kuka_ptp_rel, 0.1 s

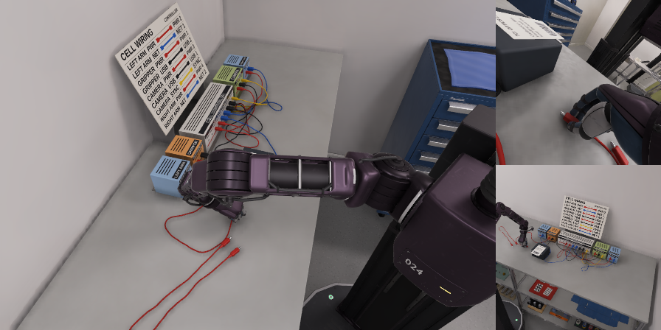R joints 105 36 138 83 23 63 -20, 205 -489 15, -14 -12 -98, -63 77 0, 8, tips 13 28 104, 20 48 105, 5 48 105, -8 33 53, -18 33 48. Torso joints 685. Base. Camera 548 -50 831, -46 -50 -73, -74 68 0

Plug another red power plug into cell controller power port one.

PTP_REL {A1 2.54, A2 -0.34, A3 -1.31, A4 0.90, A5 -1.93, A6 0.39, A7 -0.14}
GRIP(0.0)
SET_ring({ring_x 0.0, ring_y -0.1, ring_z -1.0})
SET_little({little_x 0.4, little_y 0.0, little_z -1.2})
